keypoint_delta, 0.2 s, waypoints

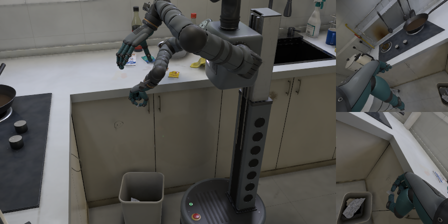R -144 794 1411, -1 100 1, -86 -1 52, 2, tips 18 33 106, 19 57 108, 6 44 66, -10 41 59, -22 40 53. L -122 466 1160, 0 100 0, 90 0 43, 96, tips 15 12 123, 21 -106 124, 4 -106 125, -13 -107 122, -28 -104 102. Camera 1543, 0 51 86, 100 0 0

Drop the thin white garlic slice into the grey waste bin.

R497601491498500506502501492t500501499i501496499m500500500r501500501l501500501 L500500501500500498499500500
